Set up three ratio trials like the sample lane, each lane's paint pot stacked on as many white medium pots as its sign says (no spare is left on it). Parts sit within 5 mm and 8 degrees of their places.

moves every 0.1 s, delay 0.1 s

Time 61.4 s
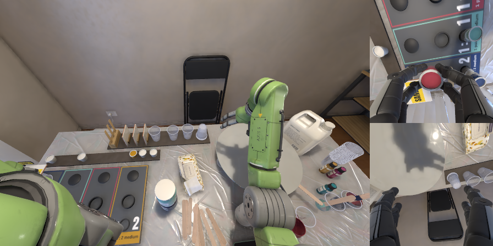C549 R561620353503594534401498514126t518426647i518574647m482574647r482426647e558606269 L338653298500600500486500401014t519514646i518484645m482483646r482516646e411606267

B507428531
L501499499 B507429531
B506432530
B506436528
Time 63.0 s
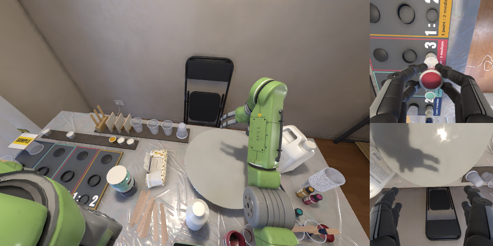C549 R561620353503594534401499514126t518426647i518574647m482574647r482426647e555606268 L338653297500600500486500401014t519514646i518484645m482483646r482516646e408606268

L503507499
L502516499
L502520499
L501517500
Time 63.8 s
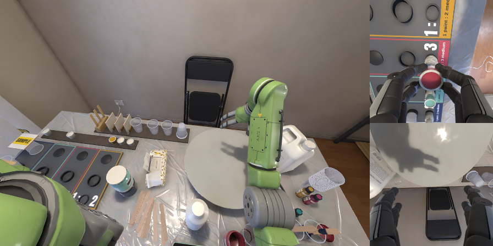C549 R561620353503594534401498514126t518426647i518574647m482574647r482426647e554606268 L338661298500600500486500401014t519514646i518484645m482483646r482516646e408610268

L501504499
L500508500
L500509499
L500506499
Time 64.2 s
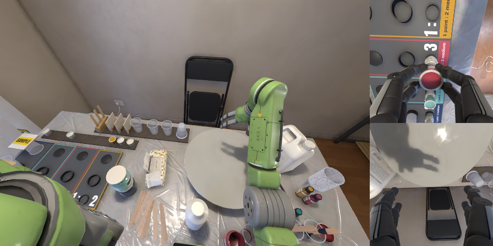C549 R561620353503594534401498514126t518426647i518574647m482574647r482426647e554606269 L338663298500600500486500401014t519514646i518484645m482483646r482516646e408611268

hold
Lt499496499i500508497m500507498r500492497
hold
hold
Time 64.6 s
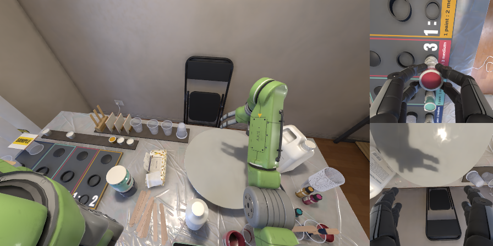C549 R561620353503594534401498514126t518426647i518574647m482574647r482426647e554606268 L338664298500600500486500401014t519515646i518484645m482483646r482516646e408612268

Lt500498499i500504499m500504499r500496499
Lt501500500i500500501m500501500r500500501
L501499499t500501500i500499500m500499500r500501500
Lt500501500i500498500m500498500r500501500
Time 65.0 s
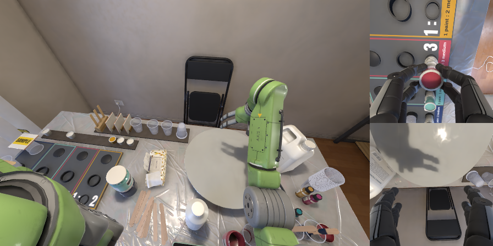C549 R561620353503594534401498514126t518426647i518574647m482574647r482426647e554606268 L338664298500600500486500401016t519515646i518484646m482483646r482517646e408612268

Lt500502499i500498499m500498499r500502499
Lt500503500i500497500m500497500r500503500
Lt499511500i500490500m500490500r500510500
Lt499515500i500485500m500486500r500515500
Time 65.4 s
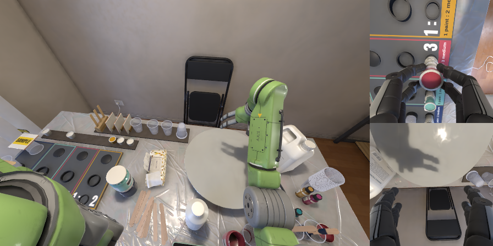C549 R561620353503594534401498514126t518426647i518574647m482574647r482426647e554606268 L338664298500600500486500401022t519519646i518481646m482480646r482520646e408612268

Lt500513500i500487500m500488500r500512500
Lt500507500
Li500497501
hold
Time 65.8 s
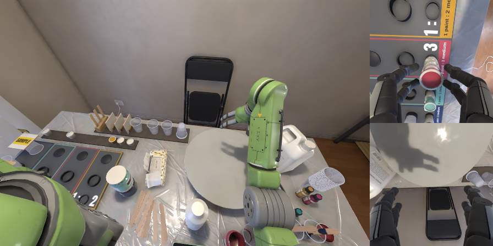C549 R561620353503594534401498514126t518426647i518574647m482574647r482426647e554606268 L338664298500600500486500401050t519533646i518467646m482467646r482532646e408612268

L501495499
L501486499
L502479500
L504475503
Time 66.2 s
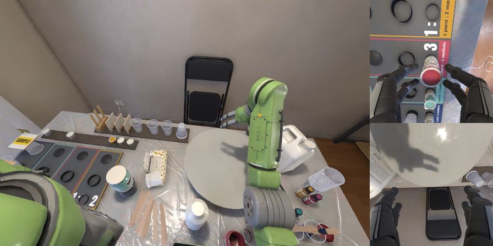C549 R561620353503594534401498514126t518426647i518574647m482574647r482426647e554606268 L338661298500600500486500401052t519534646i518466647m482466646r482533646e408611268

L511480512
L520488524
L529498535
L533502541
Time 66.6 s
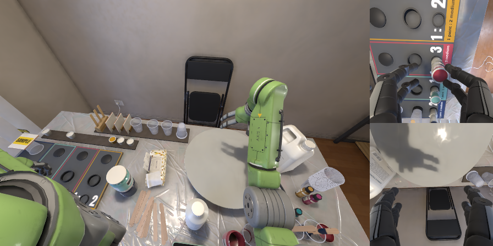C549 R561620353503594534401498514126t518426647i518574647m482574647r482426647e554606269 L345655307500600500486500401052t519534646i518466647m482466646r482533646e412607271

L534504543
L535504543
L535504543
L535505543e512502517
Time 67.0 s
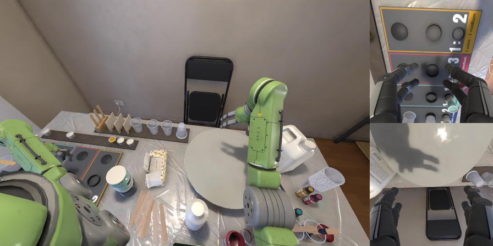C549 R561620353503594534401498514126t518426647i518574647m482574647r482426647e554606268 L357657323500600500486500401052t519534646i518466647m482466646r482533646e417607275

L535505543e511502518
L535505543e510500519
Re500499501 L535504543e509499520
L535504542
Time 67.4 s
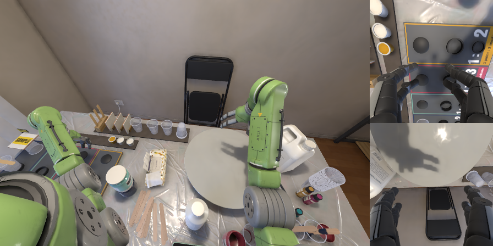C549 R561619353503594534401498514126t518426647i518574647m482574647r482426647e554605268 L373659343500600499486499401052t519534646i518466647m482466646r482533646e422607285

L535505543
L534507542
L534511542
L534515541
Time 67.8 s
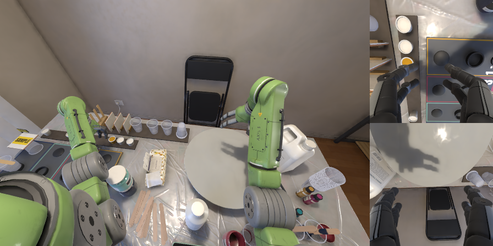C549 R561619352503594534401498514126t518426647i518574647m482574647r482426647e554605268 L387662361500600499486499401052t519534646i518466647m482466646r482533646e426605295

L531521537
L526527532
L519529522
L510524512
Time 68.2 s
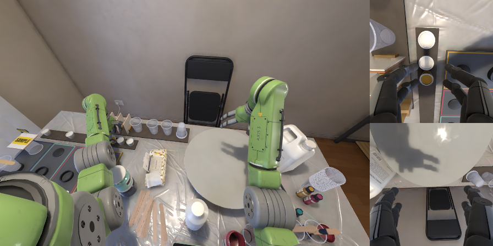C549 R561619352503594534401498514126t518426647i518574647m482574647r482426647e554605268 L397671374500600499486499401052t519534646i518466647m482466646r482533646e428605302

L504517503
hold
hold
hold
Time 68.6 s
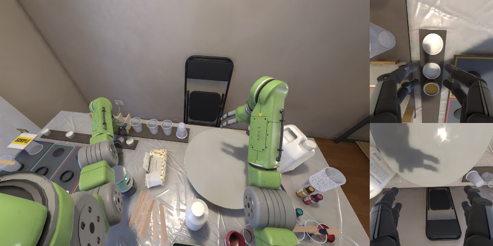C549 R561619352503594534401498514126t518426647i518574647m482574647r482426647e554605268 L399677376500600500486500401052t519534646i518466647m482466646r482533646e429607305

hold
L499506499t500495501i500506500m500505501r500495501
L499513498t500489501i500511500m500511501r500490501
L499518497t500488500i500512500m500512500r500488500
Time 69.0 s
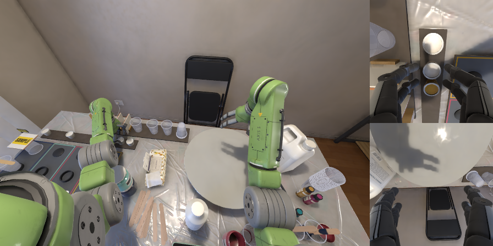C549 R561619352503594534401498514126t518426647i518574647m482574647r482426647e554605268 L398680376500600500486500401041t519528647i518471647m482471647r482529647e428608305

L500520498t500487500i500513500m500513500r500487500
L500517499t500494500i500506500m500506500r500494500
L501512499t500499499i500502499m500501499r500499499
L501505499t500497498i500504498m500504498r500496498
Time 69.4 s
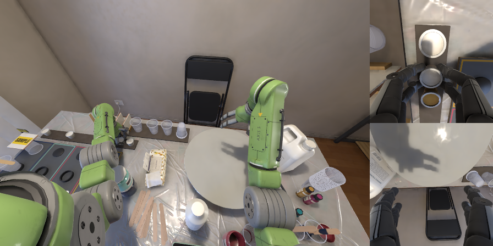C549 R561619352503594534401498514126t518426647i518574647m482574647r482426647e554605268 L398687376500600500486500401021t519518647i518481647m482480647r482519647e428609306

Lt500494498i500508498m500508498r500492498
L500499499t500493499i500508498m500508498r500492498
L500497499t500495499i500507498m500507498r500493498
L500489498i500507498m500507498r500493498
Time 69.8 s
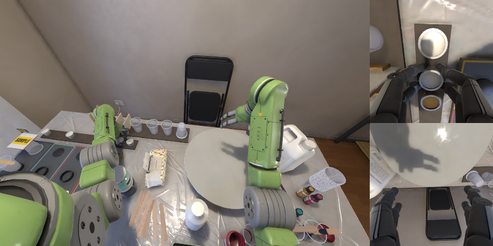C549 R561619352503594534401498514126t518426647i518574647m482574647r482426647e554605268 L398688376500600500486500401016t519516646i518483646m482483646r482517646e428610306

L501479497
L499466492t500495498m500508498
L497459483i500508498r500492498
L493458471t500494498i500509497m500509497r500491497
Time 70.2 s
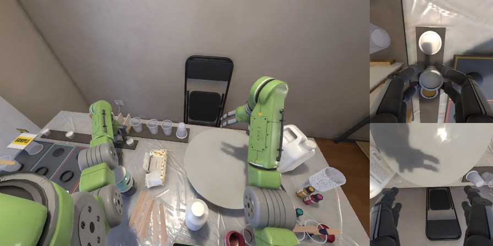C549 R561619352503594534401498514126t518426647i518574647m482574647r482426647e554605268 L398678374500600500486500401016t519515646i518483646m482483646r482517646e429608303

L490464460e502502470
L488472451e503508465
Re500500501 L486480445e504507463
L485487442
